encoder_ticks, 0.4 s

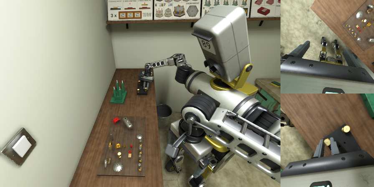R joints 98 131 -118 78 -69 69 -97, 74 -636 74, 27 21 -94, 60 -80 -1, 20. L joints 119 40 -92 107 117 -99 69, 379 140 378, 0 0 -100, 0 -100 0, 110. Torso joints 481. Base. Camera 596 275 809, -36 -71 -61, -88 47 -3
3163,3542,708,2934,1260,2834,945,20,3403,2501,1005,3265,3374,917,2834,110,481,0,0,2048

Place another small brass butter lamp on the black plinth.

3188,3533,667,2913,1261,2813,930,15,3403,2501,1005,3265,3374,917,2834,110,481,0,0,2048
